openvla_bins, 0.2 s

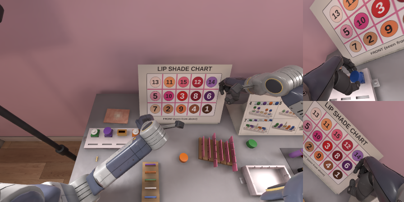R 311 -14 601, -1 61 79, -20 -78 59, 9, tips 17 30 106, 18 64 108, 7 43 74, -10 40 66, -21 39 60. L -9 137 655, 0 61 80, 28 76 -58, 31, tips 15 -25 124, 24 -70 125, 6 -71 125, -10 -40 64, -21 -39 57. Base. Head 0 53. Camera 662, 0 -60 -80

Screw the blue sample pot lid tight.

128 128 128 128 128 128 23 128 128 128 128 128 128 128 128 128 128 128 128 128 128 128 128 128 128 128 128 128 42 128 128 128 128 129 128 128 129 128 128 128 126 128 127 127 128 128 128 128 128
